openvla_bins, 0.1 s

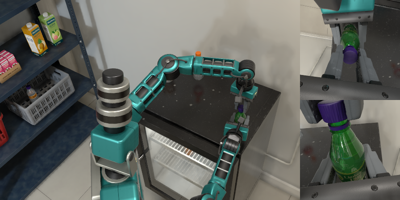R 403 80 1454, 40 -52 75, 91 21 -35, 49. L 387 31 1380, 11 69 71, -79 -37 49, 27. Camera 1230, -11 -69 -71

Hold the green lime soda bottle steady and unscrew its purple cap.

128 128 128 128 128 128 117 128 128 128 127 124 124 42
